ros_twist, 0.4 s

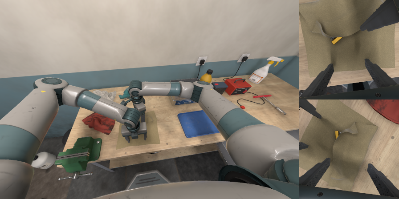R 531 7 969, 0 0 -100, 94 35 0, 110. L 377 36 935, 0 0 -100, 0 -100 0, 92. Base. Head -8 48. Camera 135 -11 1578, 66 -9 -75, -14 -99 0

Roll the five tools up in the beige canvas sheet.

right_twist: {linear: {x: -0.002, y: 0.007, z: -0.032}, angular: {x: 0.00, y: 0.00, z: 0.00}}
right_gripper: {position: 0.110}
left_twist: {linear: {x: 0.000, y: 0.001, z: -0.033}, angular: {x: 0.00, y: 0.00, z: 0.00}}
left_gripper: {position: 0.092}
cmd_vel: {linear: {x: 0.000, y: 0.000}, angular: {z: 0.000}}
head: {pan: 0.00, tilt: 0.00}
